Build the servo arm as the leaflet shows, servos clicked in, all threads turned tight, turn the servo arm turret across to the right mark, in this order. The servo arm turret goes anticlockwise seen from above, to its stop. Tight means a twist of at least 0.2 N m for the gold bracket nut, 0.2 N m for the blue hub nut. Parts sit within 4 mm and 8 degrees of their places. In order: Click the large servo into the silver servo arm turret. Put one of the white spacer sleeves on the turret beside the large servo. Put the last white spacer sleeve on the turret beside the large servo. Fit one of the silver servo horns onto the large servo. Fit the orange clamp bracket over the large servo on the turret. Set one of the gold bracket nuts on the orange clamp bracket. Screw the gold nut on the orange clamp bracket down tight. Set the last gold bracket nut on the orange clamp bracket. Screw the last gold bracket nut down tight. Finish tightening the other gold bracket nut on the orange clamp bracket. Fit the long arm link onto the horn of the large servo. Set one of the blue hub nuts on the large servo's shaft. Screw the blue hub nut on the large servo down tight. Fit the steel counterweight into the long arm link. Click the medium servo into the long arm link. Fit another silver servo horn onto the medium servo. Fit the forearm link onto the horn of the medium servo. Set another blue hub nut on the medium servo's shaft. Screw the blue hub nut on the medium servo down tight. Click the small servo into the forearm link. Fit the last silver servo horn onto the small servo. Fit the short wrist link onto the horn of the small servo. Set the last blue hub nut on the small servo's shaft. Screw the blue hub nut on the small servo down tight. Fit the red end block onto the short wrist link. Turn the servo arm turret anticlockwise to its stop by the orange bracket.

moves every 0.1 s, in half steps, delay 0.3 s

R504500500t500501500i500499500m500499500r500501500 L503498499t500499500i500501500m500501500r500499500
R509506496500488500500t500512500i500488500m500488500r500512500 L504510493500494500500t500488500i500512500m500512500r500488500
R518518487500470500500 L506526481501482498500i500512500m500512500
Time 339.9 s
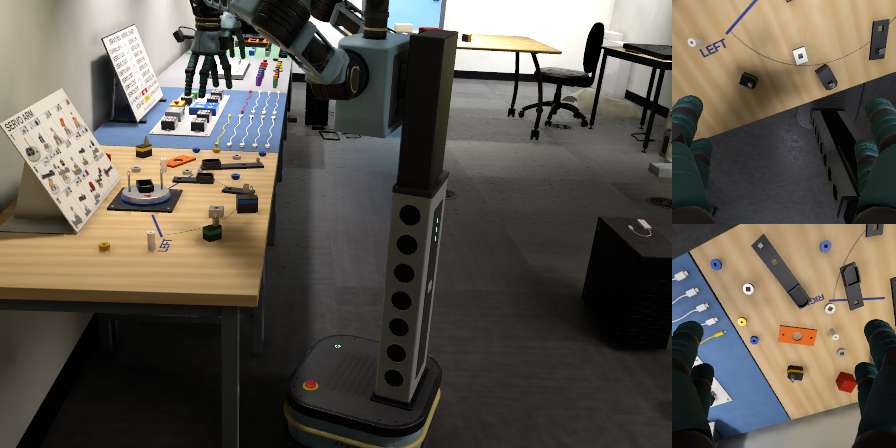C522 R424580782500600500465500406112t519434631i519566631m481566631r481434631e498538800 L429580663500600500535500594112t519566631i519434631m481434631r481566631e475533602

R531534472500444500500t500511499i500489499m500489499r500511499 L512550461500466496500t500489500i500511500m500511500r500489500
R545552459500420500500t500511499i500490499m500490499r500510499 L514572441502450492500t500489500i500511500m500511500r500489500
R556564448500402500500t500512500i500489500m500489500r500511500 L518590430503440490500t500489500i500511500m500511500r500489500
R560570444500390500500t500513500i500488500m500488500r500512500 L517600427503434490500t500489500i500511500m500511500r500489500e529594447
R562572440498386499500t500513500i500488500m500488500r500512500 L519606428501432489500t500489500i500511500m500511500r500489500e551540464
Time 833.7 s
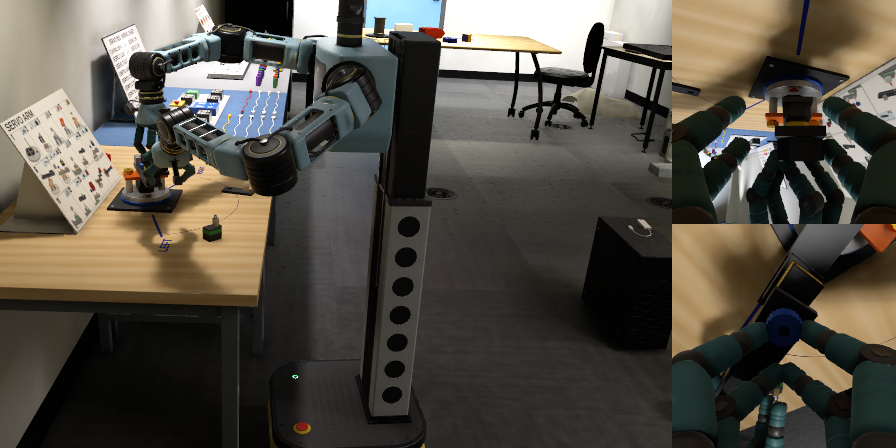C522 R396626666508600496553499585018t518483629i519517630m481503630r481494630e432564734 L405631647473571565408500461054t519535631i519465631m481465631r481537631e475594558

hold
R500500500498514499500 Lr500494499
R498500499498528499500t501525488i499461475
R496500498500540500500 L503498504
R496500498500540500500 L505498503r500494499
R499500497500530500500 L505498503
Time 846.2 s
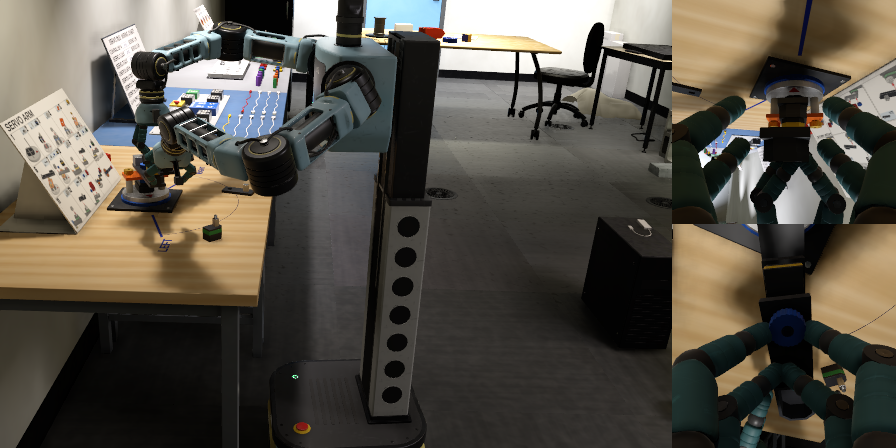C522 R395626665503600493592500540018t518486630i519520630m481503631r481494631e432562735 L405631648473571565408500461054t519535631i519465631m481465631r481535631e475594558

R500498504499516502500 L504498502
R500498504499518502500
hold
L503498504
hold
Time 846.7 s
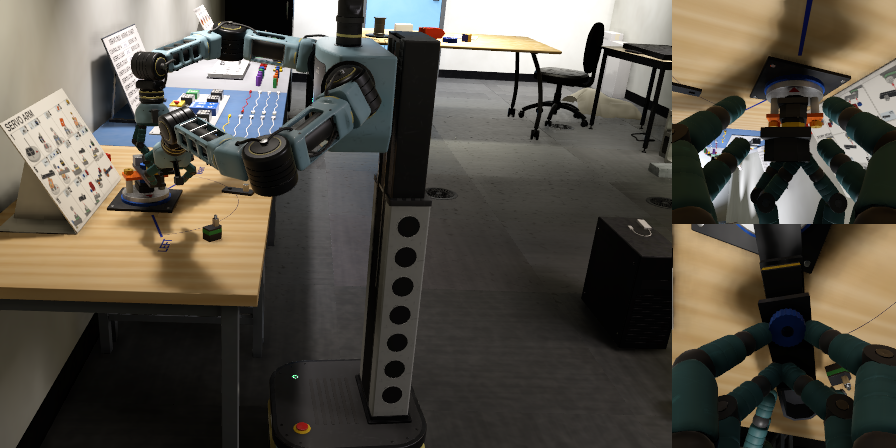C522 R395626665503600492594500535018t517486630i519520630m481503631r481494631e432562735 L406631648473571565408500461054t519535631i519465631m481465631r481535631e475594558

hold
R501500507500502500500
hold
hold
hold
L502500505
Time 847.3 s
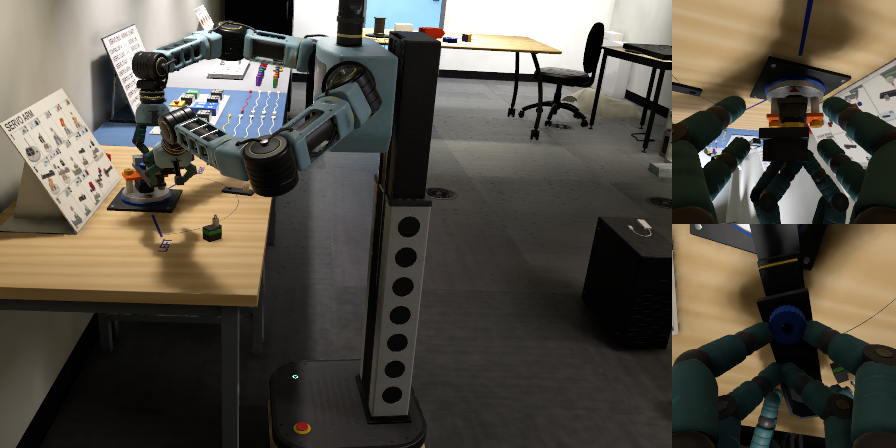C522 R395626664502600492595500530017t518486630i519519630m481503631r481494631e432562735 L406631648473571565408500461054t519535631i519465631m481465631r481535631e475594558

hold
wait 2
R497498510500518500500
R493498512500532500500
R493500512500532500500
hold
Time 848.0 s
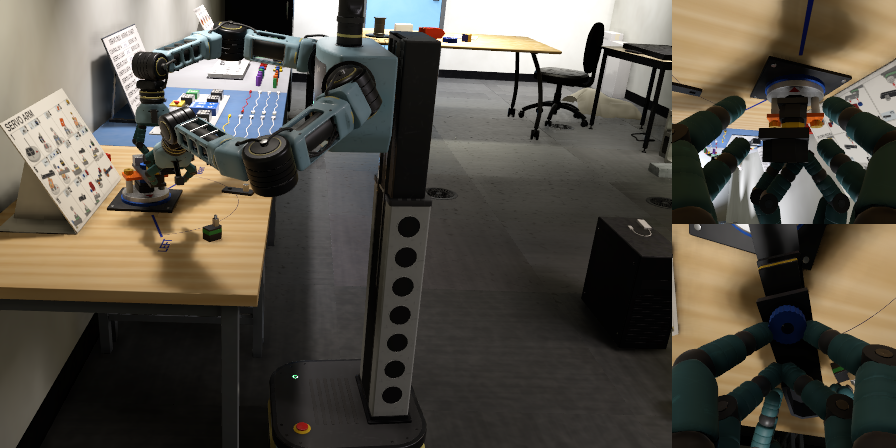C522 R395626664503600492595500530017t518486630i519519630m481503631r481494631e432562735 L406631648473571565408500461054t519535631i519465631m481465631r481535631e475594558

R498500512
Ri499462477
Ri499462477
Ri499462477
R498500512500506500500i498462477
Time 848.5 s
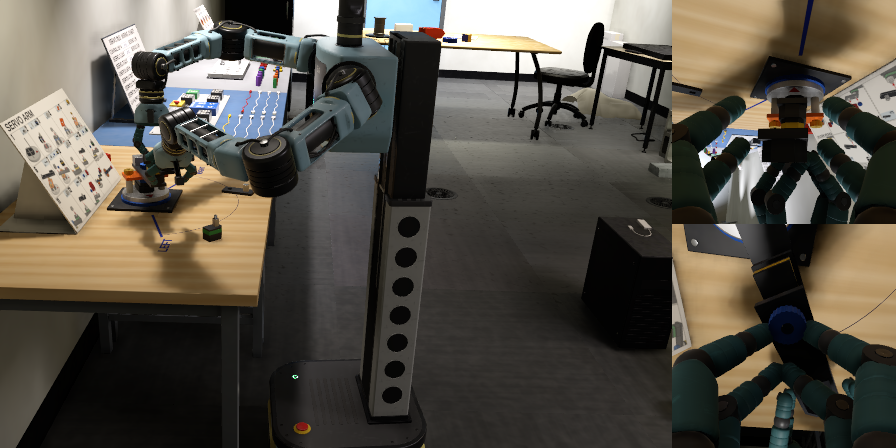C522 R394626665502600491599500515017t517486630i519519630m481503631r481494631e432562735 L406631648473571565408500461054t519535631i519465631m481465631r481535631e475594558

R496500511500510500500i498462476
R496500511500512500500i498462476
Ri498462476
Ri498462476
Ri498462476
Rt502523488i498462476
Ri498462476
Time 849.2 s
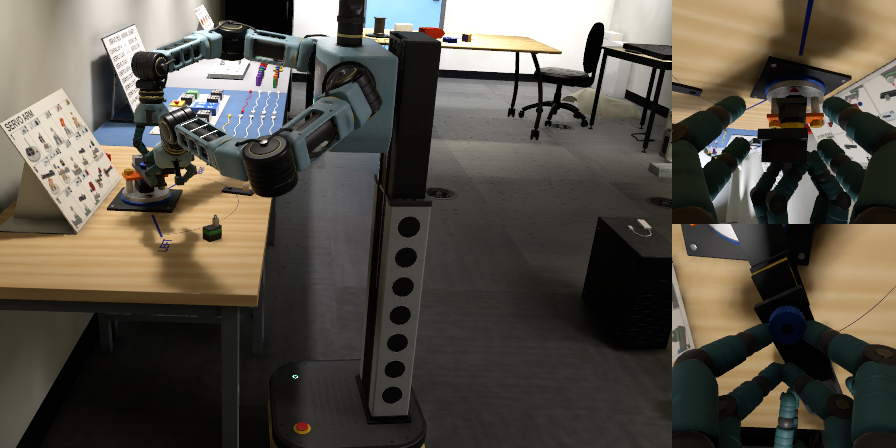C522 R394626665502600491599499511017t517487630i519519630m481503631r481494631e432562736 L406631648473571565408500461054t519535631i519465631m481465631r481535631e475594558

R498500512502504501500i498462476
R498500512502508501500i498462476
R498500512502512501500i498462476
R498498512499512502500i497462476
Ri497462476
Ri497462476
R498500512i497462476 L502498505
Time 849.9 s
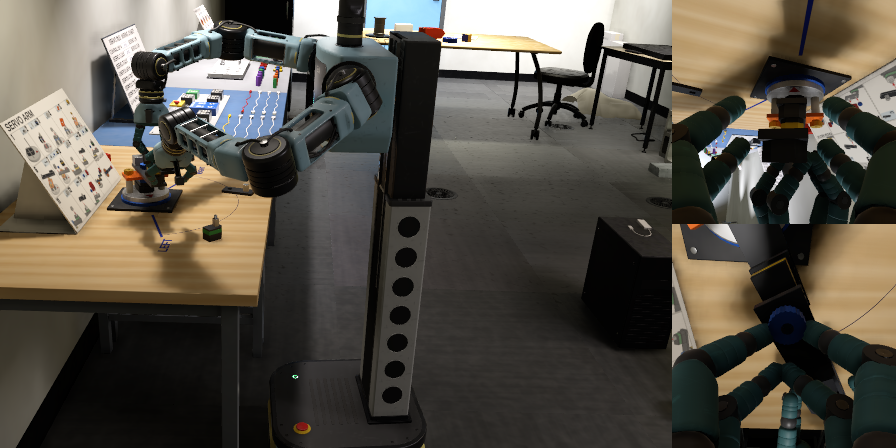C522 R394626665501600492600499508017t517486630i519519630m481503631r481494631e432562735 L406631648473571565408500461054t519535631i519465631m481465631r481535631e475594558

Ri497462476
Ri497462476
R498500512502506501500i497462476
R496500511502510501500i497462476
R496500511502512501500i497462476
R498500512500510500500i497462476
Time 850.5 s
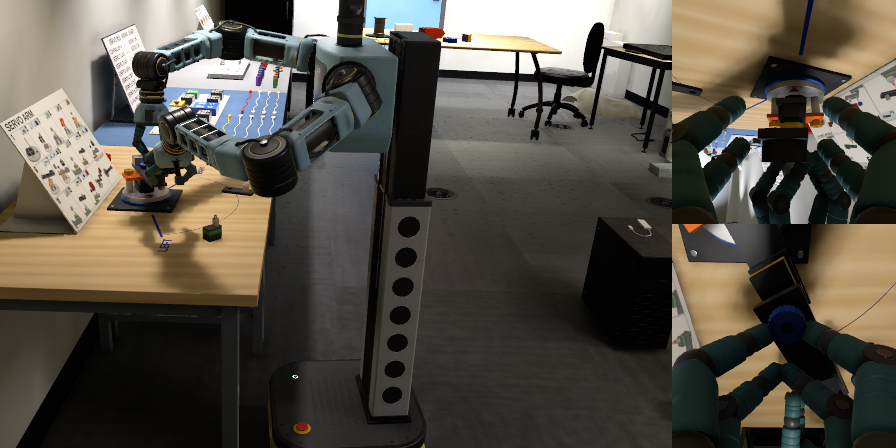C522 R394626665500600491600500505016t517487630i519519630m481503631r481494631e433562736 L406631648473571565408500461054t519535631i519465631m481465631r481535631e475594558

R498500512i496462476
Ri496462476
Ri496462476
Ri496462476
Ri496462476
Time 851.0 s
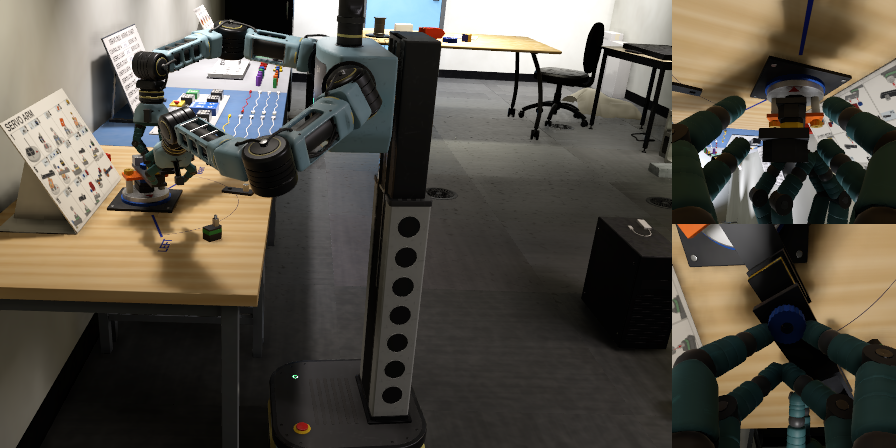C522 R393626665500600491600500500016t517487630i519519630m481503631r481494631e433562736 L406631648473571565408500461054t519535631i519465631m481465631r481535631e475594558

R498500512502508501500i496462476
R497500514502512501500i496462476
R497500514502512501500t503523488i496462476
Ri496462476
R498500512500506500500i496462476
Rt501521488i500462478
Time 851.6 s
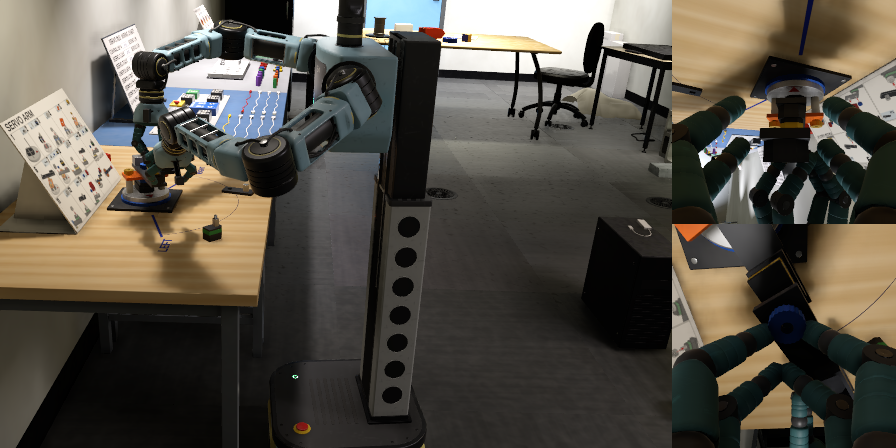C522 R393626665500600491600500497016t517487630i519519630m481503631r481494631e433562736 L406631648473571565408500461054t519535631i519465631m481465631r481535631e475594558

hold
hold
R498498508t500510495i500479491m500479487r500521488
R504498502t501500500i500499500m500501500r500501500
R504498500t501498500i500502500m500502500r500498500
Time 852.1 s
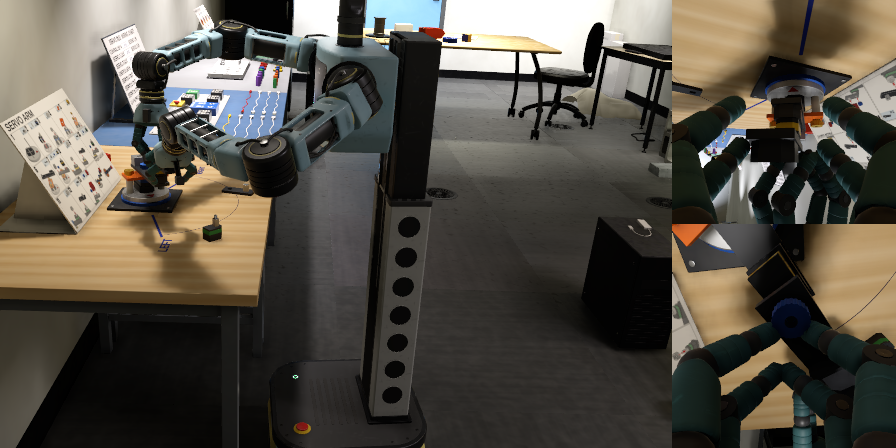C522 R393626664500600491600499493012t518491628i519519630m481503631r481494631e433562736 L406631648473571565408500461054t519535631i519465631m481465631r481535631e474594559

Rt501496500i500503500m500504500r500496500
R504496500t500489501i500509500m500514500r500485500
Rt500484502i500513500m500519500r500484500
R504494505t500488502i500510500r500487500
R506494510t500496501i500502501
R509494512i500495500m500508500
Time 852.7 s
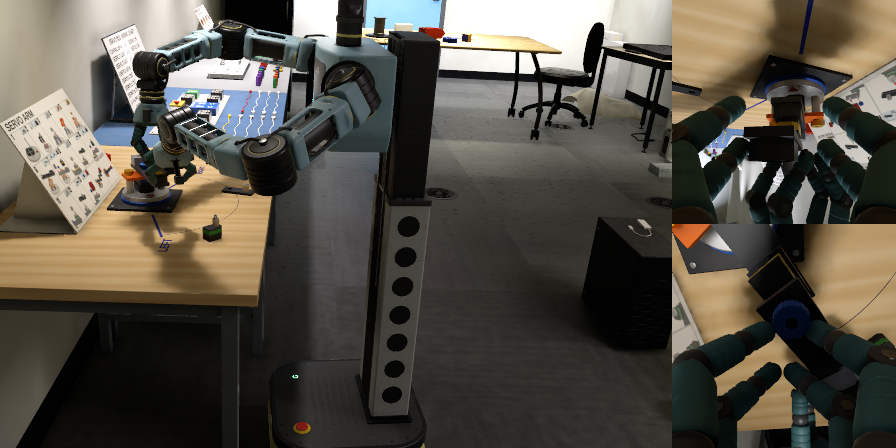C522 R394626664500600491600500493021t519486629i519523631m481507631r481490631e432561735 L405631649473571565408500461054t519535631i519465631m481465631r481535631e475594558

R511496513500496500500i500492500m500507500
R510498510500478500500i500494500m500506500r500499500
R512498507500454500500m500506500
R514498503500424500500
R518498505500404500500e500504500
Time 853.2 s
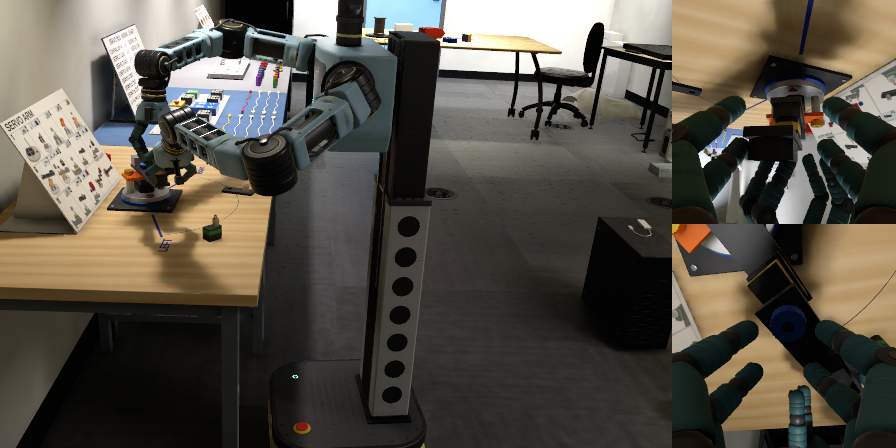C522 R394625666500600491600500493040t519474631i519530631m481523631r481475631e433561737 L406631648473571565408500461054t519535631i519465631m481465631r481535631e475594558

R519500508500390500500m500500501
R517500511500386500500m500497500
R516500513500384500500
R513498514500382500500m500497500
R510498515499382502500
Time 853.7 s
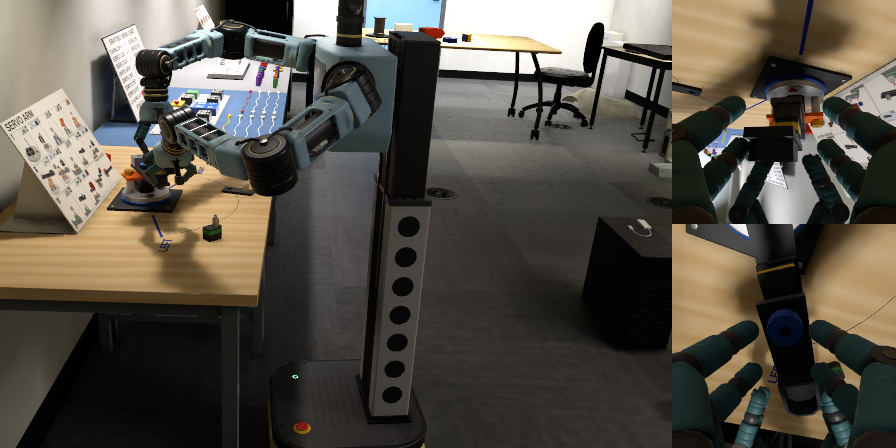C522 R397625667503600492593500536035t519475631i519526631m481529631r481474631e433561738 L406631648473571565408500461054t519535631i519465631m481465631r481535631e475594558

R509498516500384500500
R507502517500398500500
R504502514500416500500
R501504510500446500500
hold
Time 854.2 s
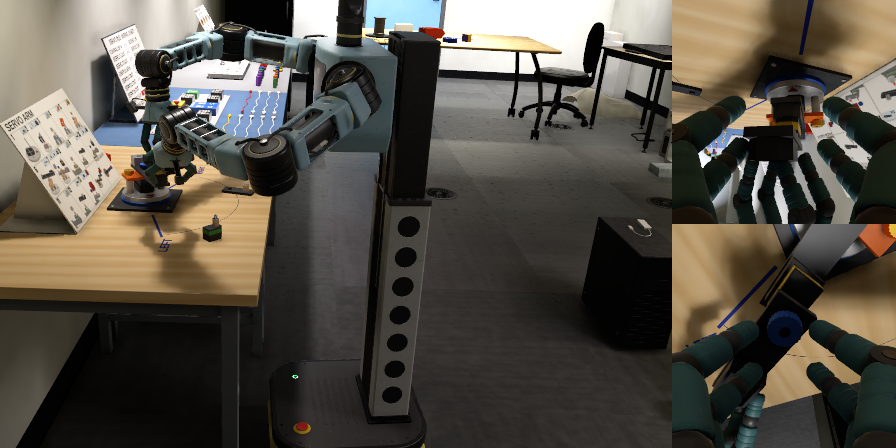C522 R399625669508600496537500593035t519475631i519526631m481526631r481474631e433563738 L406631648473571565408500461054t519535631i519465631m481465631r481535631e475594558

R504502502500490500500
hold
hold
hold
Rt500505500i500495500m500495500r500505500
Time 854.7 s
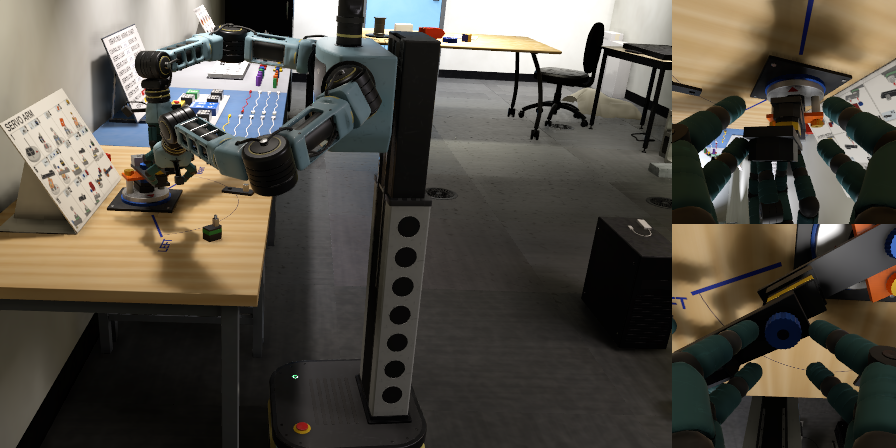C522 R400625671509600501491500600035t519475631i519526631m481526631r481474631e433564738 L406631648473571565408500461054t519535631i519465631m481465631r481535631e475594558

hold
Rt500505500i500495500m500495500r500505500
Rt500505500i500495500m500495500r500505500
Rt500505500i500495500m500495500r500505500
Rt500499500i500499500m500495500r500505500
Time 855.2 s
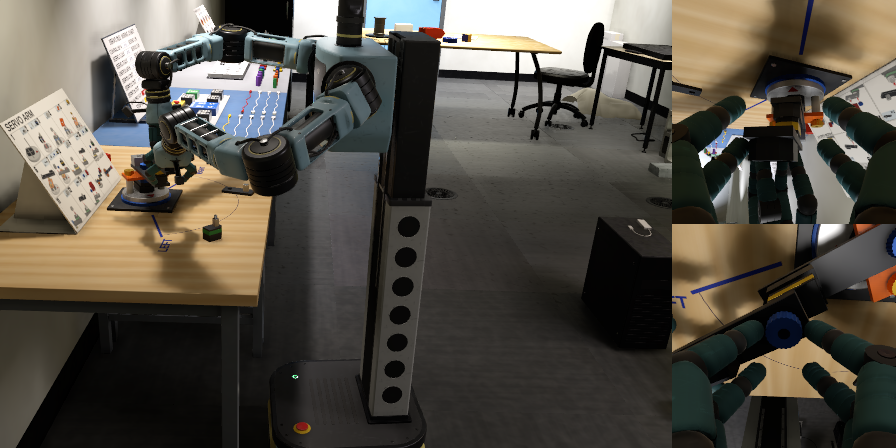C522 R400626671509600501491500600028t519478631i519522631m481522631r481478631e433564738 L406631648473571565408500461054t519535631i519465631m481465631r481535631e475594558

Rt500499500m500495500r500505500
Rm500495500r500505500
Rm500495500r500505500
Rm500495500r500505500
Rm500495500r500505500
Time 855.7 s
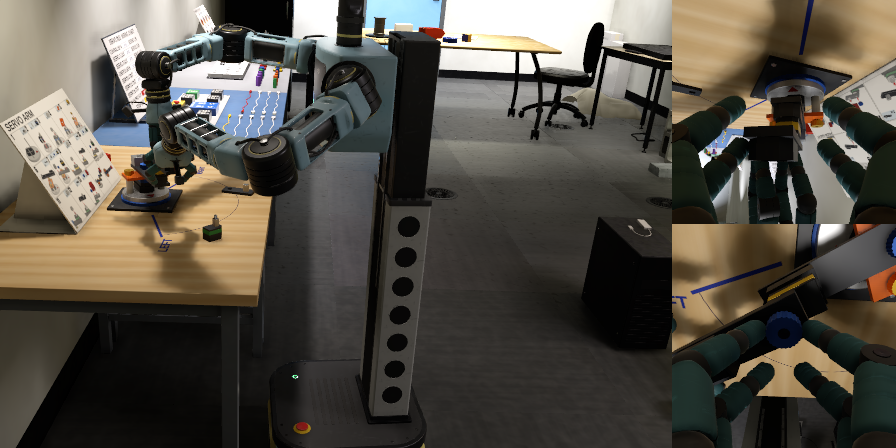C522 R400626671509600501491500600024t519480631i519520631m481515631r481485631e433564738 L406631648473571565408500461054t519535631i519465631m481465631r481535631e475594558

Rm500495500r500505500
Rm500495500r500505500
Rt500505498i500492497m500494497r500507497
Rt500516494i500476490m500480488r500521488
Rt500525488i500464480m500468476r500532476
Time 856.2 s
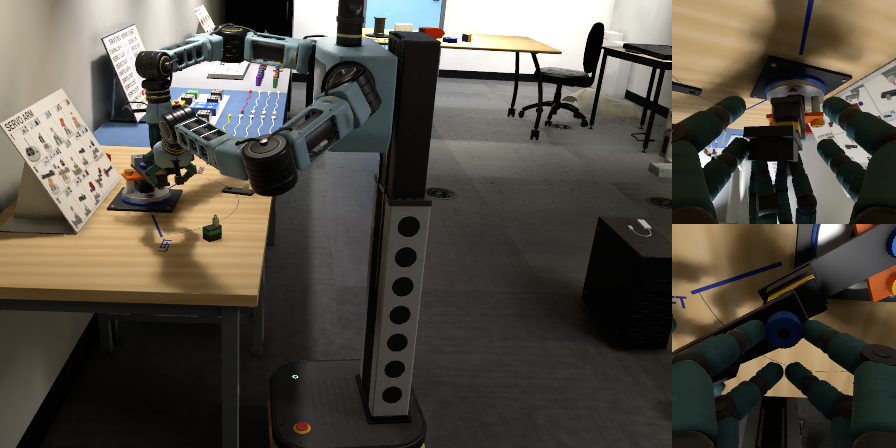C522 R400626671509600501491500600024t519480631i519520631m481508631r481492631e433564738 L406631648473571565408500461054t519535631i519465631m481465631r481535631e475594558

Rt500527486i500461475m500465472r500535471
R503498499499504502500i500461475m500466473r500534472
R501498498499510502500
R497498496499520502500t499525487
R495498493500526500500
R493500492500528500500
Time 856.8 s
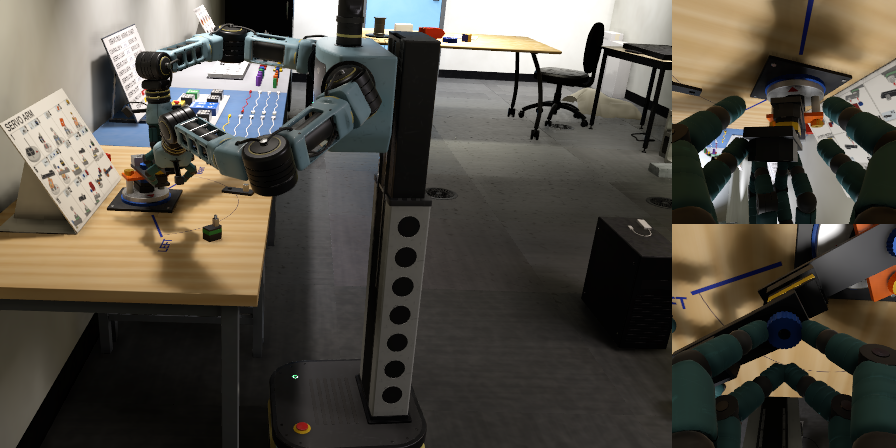C522 R400626671509600500492500600019t519483630i519518631m481505630r481495630e433564738 L406631648473571565408500461054t519535631i519465631m481465631r481535631e475594558

R491500491500528500500
R490500493499522502500
R492498493499518502500
R494498494500512500500
R496498498500508500500
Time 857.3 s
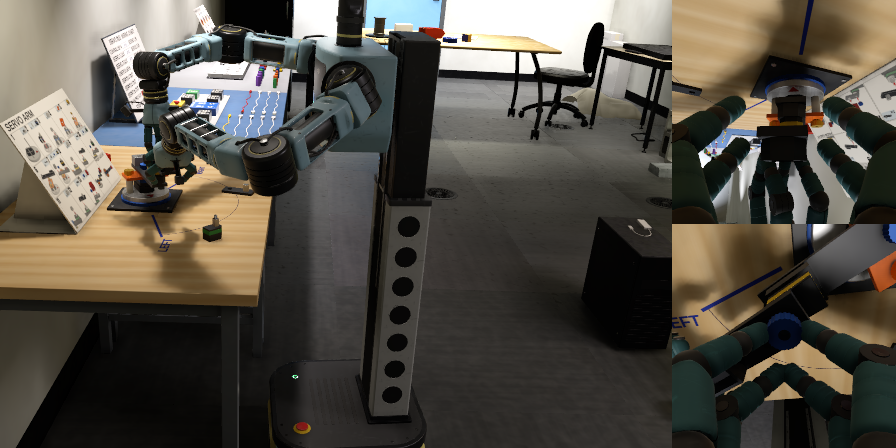C522 R398626670509600499508500600018t518483630i519518631m481505630r481495630e432564736 L406631648473571565408500461054t519535631i519465631m481465631r481535631e475594558

R496498498500506500500
hold
hold
Lr500497500
hold
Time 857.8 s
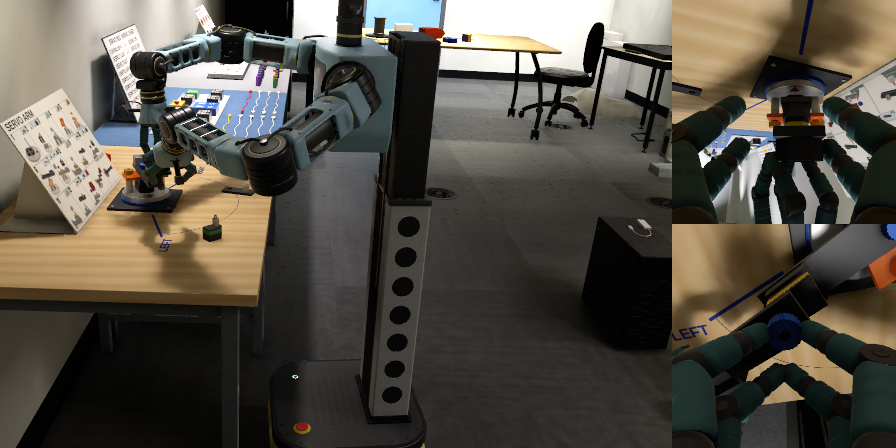C522 R397626669509600499517500599018t517483630i519518630m481505630r481495630e432565735 L406631648473571565408500461054t519535631i519465631m481465631r481537631e475594558

hold
R501498498497506501500 Lr500496500
R501498498497510501500 Lr500495500
R502498496499512502500t502525488i499461475
R502498496500512500500i499461475 Lr500494499
Ri499461475
Rt501524488i498461475 Lr500494499
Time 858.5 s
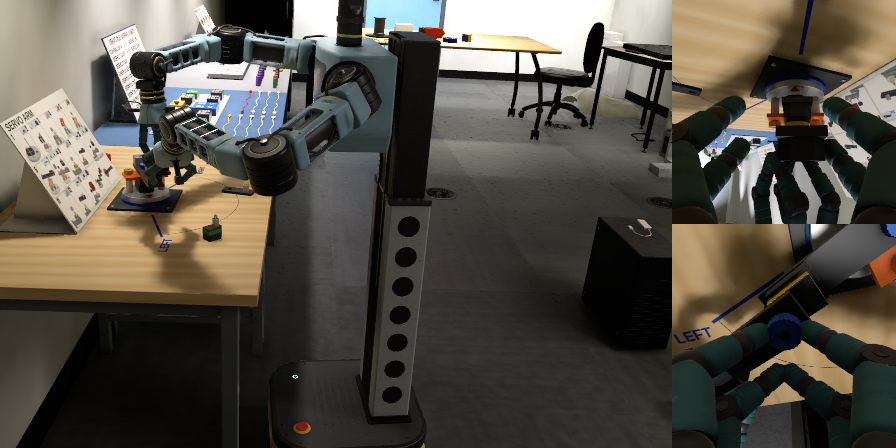C522 R397626668508600498520500598018t517483630i519518630m481505630r481495630e432565735 L406631648473571565408500461054t519535631i519465631m481465631r481537631e475594558

Ri498461475 Lr500493499
Ri498461475
Ri498461475
Ri498461474
R503498499499502502500i498461474 Lr500493500
R503498499499506502500i498461474
R504498497499508502500i498461474 Lr500492500
R502498496500510500500i498461474 L505498503r500492499
R502498496500508500500i498461474
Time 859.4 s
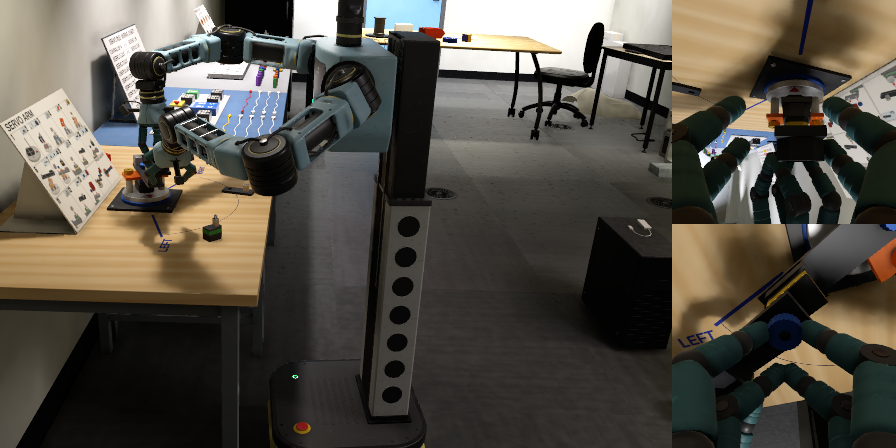C522 R397626668509600498524500597018t518483630i519518631m481505630r481495630e432565735 L405631648473571565408500461054t519535631i519465631m481465631r481536631e475594558

Ri498460474
Ri498460474
Ri498460474 Lr500492499
Ri498460474
Ri498460474 Lr500491499
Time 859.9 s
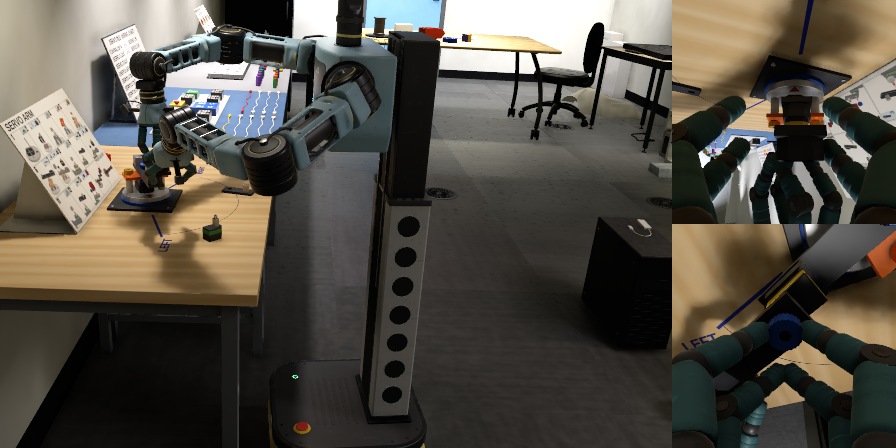C522 R397626668508600498529500596018t518484630i519518631m481505630r481495630e432564735 L406631648473571565408500461054t519535631i519465631m481465631r481536631e475594558

R503498499497502501500i498460474
R501498498497504501500i498460474e498494495
R501498498498508499500i498460474
R502498496500510500500i498460474 L506498501r500491499
R502498496500510500500i498460474
Rt500522489i498460474 L506498501
Rt500522490i498460474
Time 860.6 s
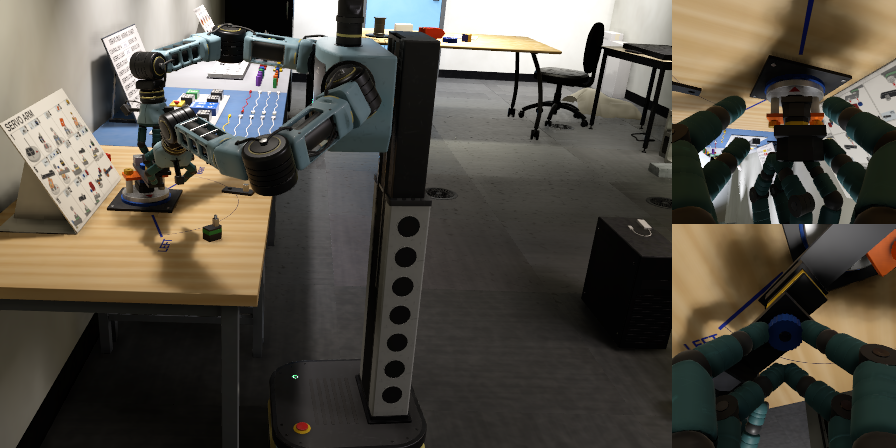C522 R396626668508600497531500595018t518484630i519518631m481505630r481495630e432564735 L406631648473571565408500461054t519535631i519465631m481465631r481535631e475594558

Ri498460474
Ri498460474 Lr500495500
Ri498460474
Ri498460474
R505498498499500502500t500511496i499477490m500481489r500519489 Lr500496500
R507498499t499500500i500499500m500499500r500499500
R508498502t500498500i500502500m500502500r500498500 L499498497
Rt500496500i500503500m500504500r500497500 L492496493r500497500
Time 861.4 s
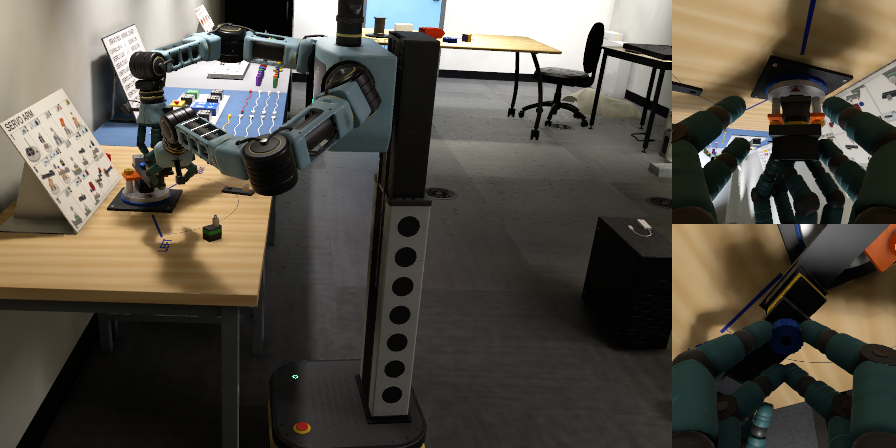C522 R396626668508600497535500594017t519485629i519518631m481505630r481495630e432563735 L406631649473571565408500461054t519535631i519465631m481465631r481533631e475594558

R506494501t500489500i500509499m500516500r500485500 L489490487r500499500
R504484502t500487501i500510500m500517501r500483501 L496480477r500503500
R502472501t500493501i500506500m500514501r500485500 L507468467r500504500
R502466501t500500501i500499500m500508500r500492500 L516456458r500504500
R504468502m500504500 L519450458
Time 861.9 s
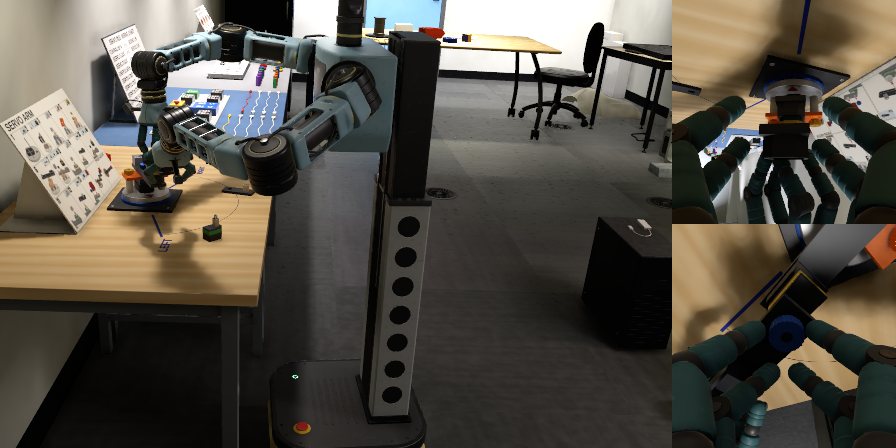C522 R397626668508600497535500594028t519480630i519523631m481511630r481489631e432563736 L405630648473571565408500461054t519535631i519465631m481465631r481531631e475594558

Ri500497500 L517456461
Rr500499500 L512468470
L507482483
hold
hold
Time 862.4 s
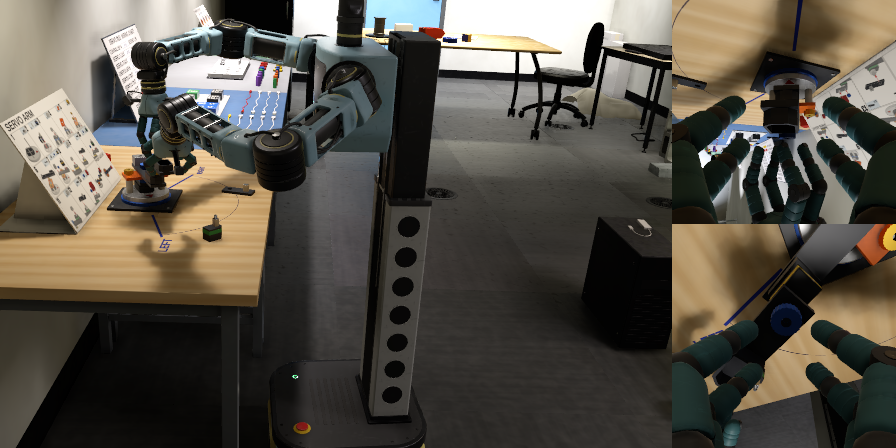C522 R397620668507600497535500594036t519474631i519527631m481525631r481475631e433561736 L407622639472571565408500461054t519535631i519465631m481465631r481535631e479590553

hold
hold
hold
R502498501 L502498501
L503498499
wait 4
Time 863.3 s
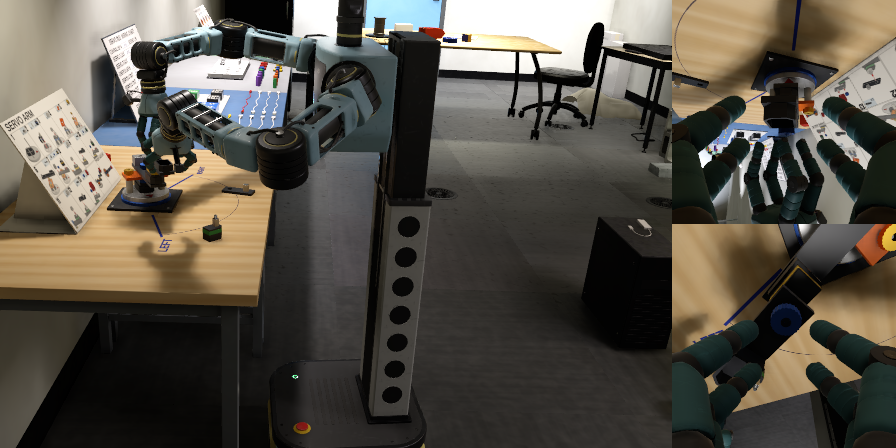C522 R397620668508600497535500594036t519474631i519526631m481525631r481474631e433561736 L408620637473571565408500461054t519535631i519465631m481465631r481535631e481589552

R515492492500504500500t500505500i500495500m500495500r500505500 L515502485497504501500
R531484481500508500500 L529504463493508501500
R557476458500514500500t500505500i500495500 L549508436487514500500
R579476438500520500500t500503499i500496499m500496499r500504499 L564512412480518498500
R599486422500526500500t500508498i500488497m500488497r500512497 L574514397477522496500
R609500416500530500500t500502499i500496499m500497499r500504499 L580516386476524498500
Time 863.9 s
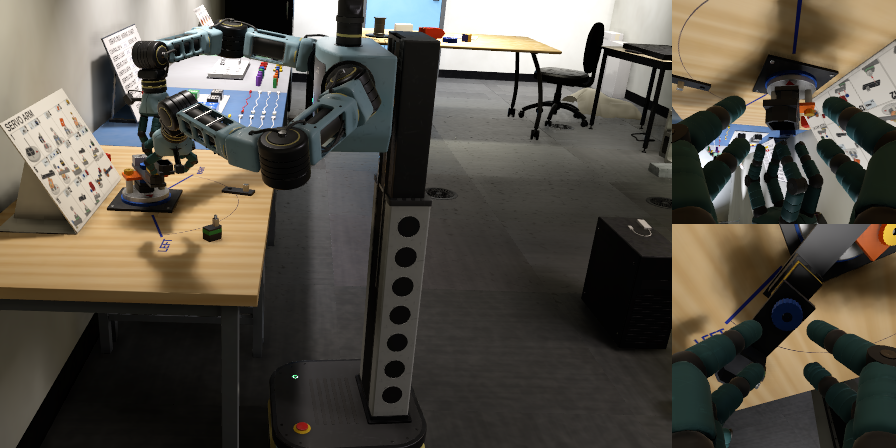C522 R398619668508600497536500593031t519477631i519524631m481523631r481476631e433560736 L409620636473571565407500462054t519535631i519465631m481465631r481535631e483588551

R608532420500530500500t500505499i500492498m500492498r500508498 L582516383474526497500
R599562427500528500500t500496502i500505502m500505502r500495502 L584518384475526496500
R591588433498524499500 L584516384475526496500
R584600439498522499500 L584518384475526496500
R579602443498522499500 L585518382472526496500
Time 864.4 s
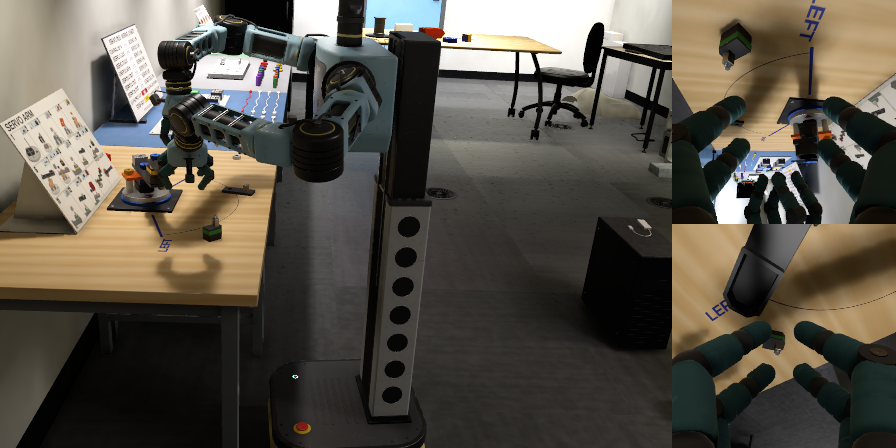C522 R417618652506600496552500585014t519484630i519514629m481514629r481486629e432558729 L424624614482581556403495476054t519535631i519465631m481465631r481535631e498581543

R573596446498520499500 L585516382472526496500
R561580456498516499500 L586516383472526496500
R548562467498512499500 L585516382474524497500
R529538480497508501500 L585518382474524497500e569454515
L584518384474524497500
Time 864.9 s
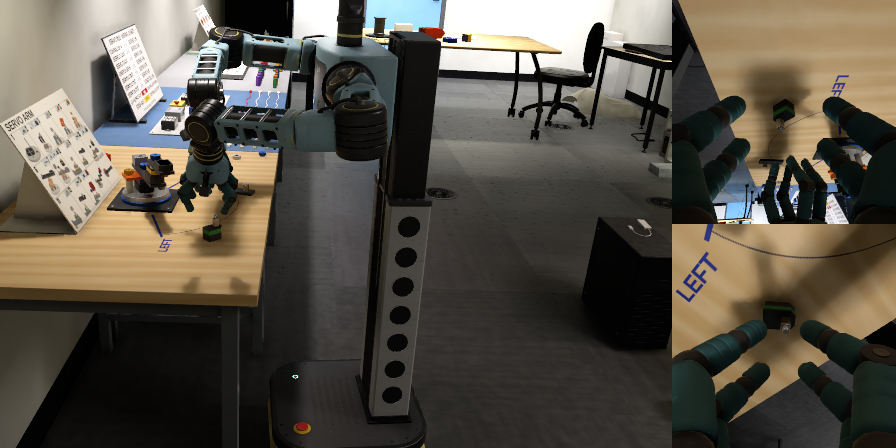C522 R434637639506600496565500576023t519480632i519519631m481519631r481481631e432565716 L441628590493590543400494495054t519535631i519465631m481465631r481535631e516570540

L582516387475524496500
L578514394475524496500
L567512411479520497500
L552510430483516498500
L532506458
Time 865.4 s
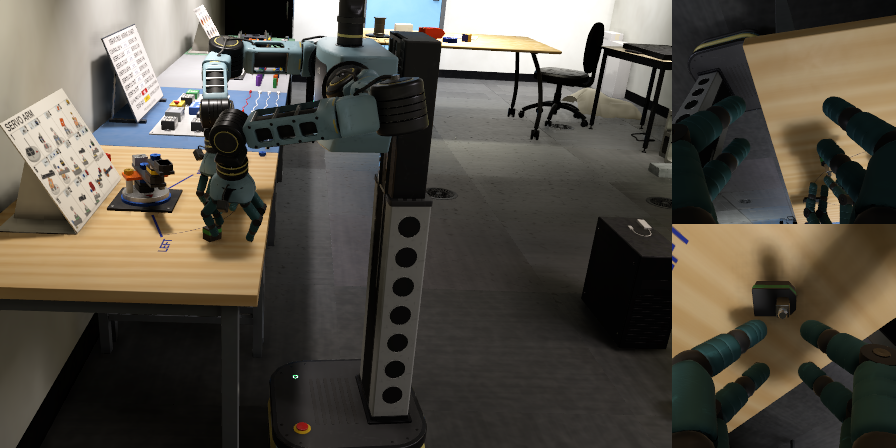C522 R440645634505600494570500572023t519480632i519520631m481519631r481481631e433569711 L458631566500596528401496512054t519535631i519465631m481465631r481535631e532560544

L518502480
hold
hold
hold
R501520503
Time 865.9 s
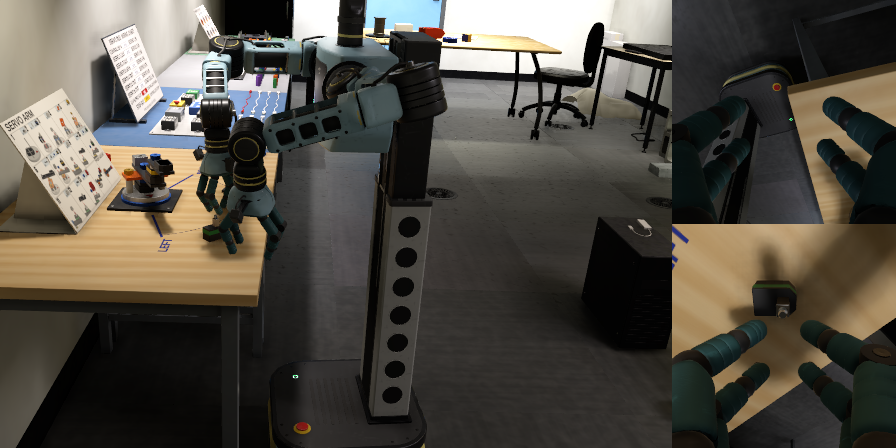C522 R440645634505600494570500572023t519480632i519520631m481519631r481481631e433569711 L467634552503598518403499523054t519535631i519465631m481465631r481535631e538555546

R501538503500502500500
R501554503
R501552503
R501538503
R501520503500500500500
